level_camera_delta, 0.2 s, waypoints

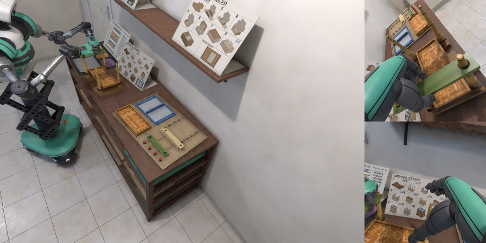R -567 799 1364, 0 77 64, 77 -41 49, 96, tips 15 -12 123, 21 106 124, 4 106 125, -13 107 122, -28 104 102. L -643 948 1606, -3 100 -1, -64 -1 77, 19, tips 15 -24 124, 14 -69 125, 6 -46 62, -10 -42 56, -22 -41 51. Base. Camera 1191, 9 72 69, 99 -12 0

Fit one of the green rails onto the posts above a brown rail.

Rt500500500i500500500m500500500r500500500l500500500 L500562500500497499485t501486497i503514496m500500500r500500500l500500500 B500500500
